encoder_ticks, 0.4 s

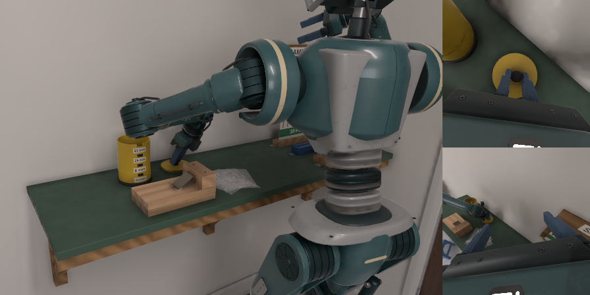R joints 66 43 -16 131 -102 87 2, 420 -130 468, 65 64 -40, 76 -54 36, 110. L joints 57 46 -77 101 -142 86 97, 507 268 31, 35 30 -89, 64 -77 -1, 22. Torso joints 425. Base. Camera -652 609 524, 86 -38 -35, -38 -92 5
2803,2532,1863,3533,886,3038,2075,110,2699,2567,1167,3200,434,3030,3146,22,425,0,0,2048

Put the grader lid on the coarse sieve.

2801,2533,1863,3535,886,3037,2075,110,2770,2630,1184,3286,508,3037,3029,12,426,0,0,2048
